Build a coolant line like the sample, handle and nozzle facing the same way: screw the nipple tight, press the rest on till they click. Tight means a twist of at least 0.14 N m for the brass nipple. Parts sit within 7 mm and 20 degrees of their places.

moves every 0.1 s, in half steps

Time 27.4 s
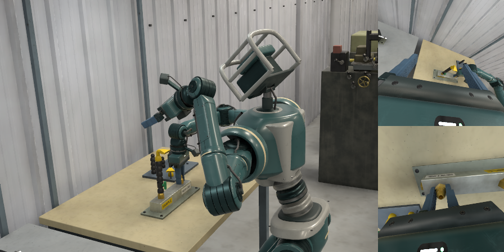C516 R483685681499600500456500410023e532631738 L472588585433545559553472580110e518621506

R500500500498616501500
R500500500498616501500
R500500500498616501500
R500500500498616501500
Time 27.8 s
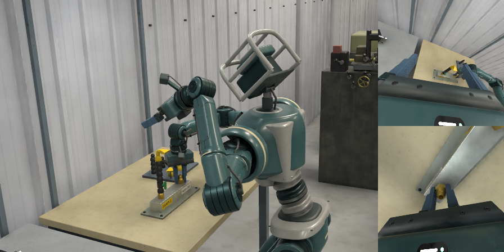C516 R483685681500600501404500473023e532633738 L472588585433545559553472580110e518621506

R500500500498616501500
R500500500498614501500
R500500500500614503500
R500500500500616503500
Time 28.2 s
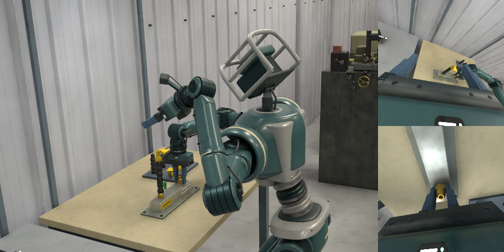C516 R483685681501600501415500553023e532635737 L472588585433545559553472580110e518621506

R500500500498616504500
R500500500500616503500
R500500500500616503500
R500500500500616503500
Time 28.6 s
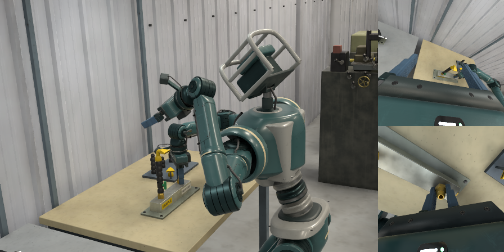C516 R483685681500600500483500599023e533638737 L472588585433545559553472580110e518621506

R500500500500614503500
R500500500500614503500
R500500500498616501500
R500500500498616501500
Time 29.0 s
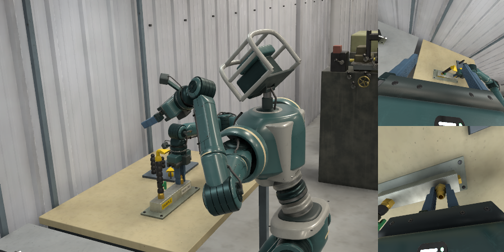C516 R483685681500600500562500579023e533640736 L472588585433545559553472580110e518621506

R500500500500616500500
R500500500498616501500
R500500500498612501500
R500500500500592500500
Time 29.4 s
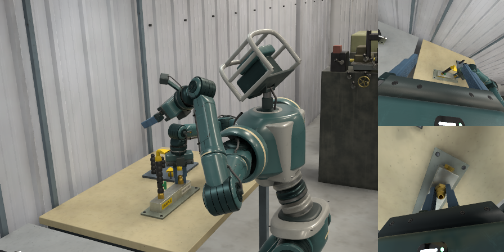C516 R483685681500600500598500517023e533644735 L472588585433545559553472580110e518621506

R500500500500566500510
R500500500498536501500
R500500500500514500500
hold
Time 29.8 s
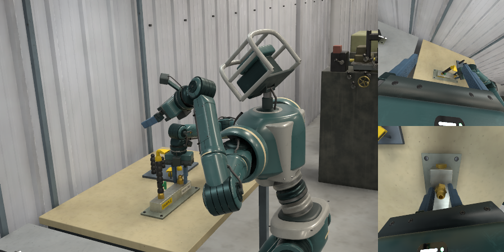C516 R483685681500600500597500476033e533645735 L472588585433545559553472580110e518621506

R500500500500492500500
R500500500500452500500
R500500500501410502500
R500500500501390502500
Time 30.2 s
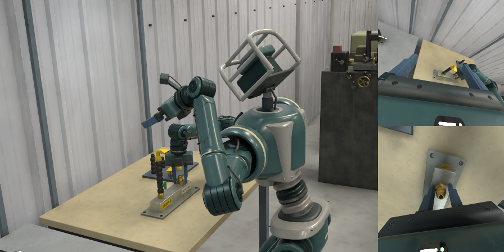C516 R483685681499600500600501508033e533644735 L472588585433545559553472580110e518621506

R500500500500386500500
R500500500502384499500
R500500500502384499500
R500498500500384500500
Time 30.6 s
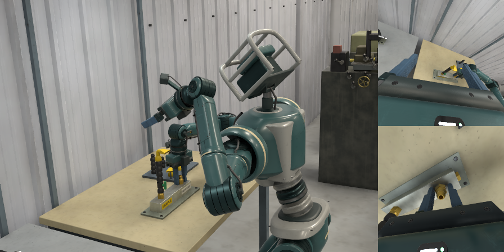C516 R483685681499600501569500573033e533640736 L472588585433545559553472580110e518621506

R500500500500386500500
R500500500500384500500
R500500500500384500500
R500500500500384500500
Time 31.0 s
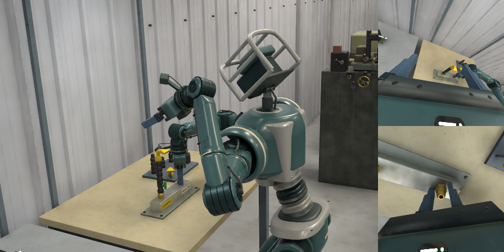C516 R483685681500600500481500598033e533637737 L472588585433545559553472580110e518621506

R500500500500386500500
R500500500503386500500
R500500500503384500500
R500500500500384500500
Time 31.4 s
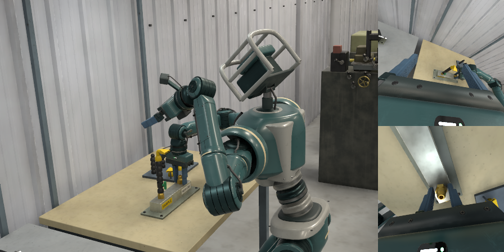C516 R483685681499600501414499552033e532635737 L472588585433545559553472580110e518621506

R498498501500386500500
R500500500502386499500
R500500500502384499500
R500500500500384500500
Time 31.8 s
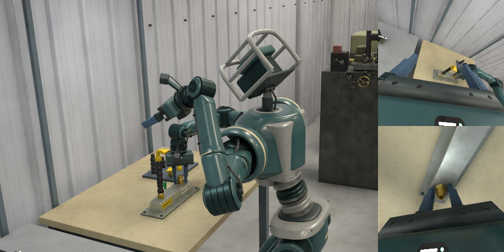C516 R483685681499600500404500471033e532633738 L472588585433545559553472580110e518621506

R498500501500384500500
R500500500502384499500
R500500500502384499500
R500500500500386500500
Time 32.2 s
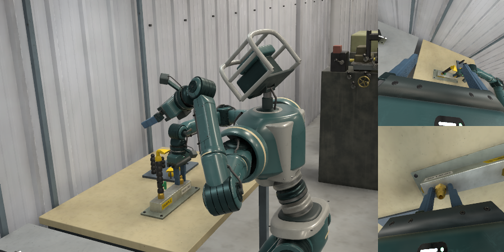C516 R483685681500600500458500409033e532631738 L472588585433545559553472580110e518621506

R500500500500390500500
R500500500502408499500
R500500500503432500467
R500500500500462500500
